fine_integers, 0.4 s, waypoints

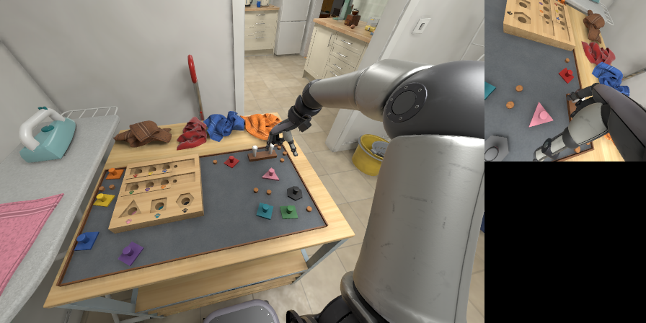R 516 -232 999, -28 -8 -96, 67 70 -25, 61, tips 13 -11 103, 13 89 104, 5 36 62, -8 33 56. Base. Head -12 47. Camera 129 -19 1400, 67 -15 -73, -21 -98 0
51623,-23242,99897,-11011,-26817,2639,6070,1269,-1061,10321,1293,8892,10387,540,3645,6234,-834,3342,5577,0,0,0,-2165,8163

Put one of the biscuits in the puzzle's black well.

56663,-23937,96715,-8503,-29185,775,6103,1251,-1032,10330,1334,8899,10425,546,3628,6285,-834,3374,5607,-13,15,0,-2170,8160
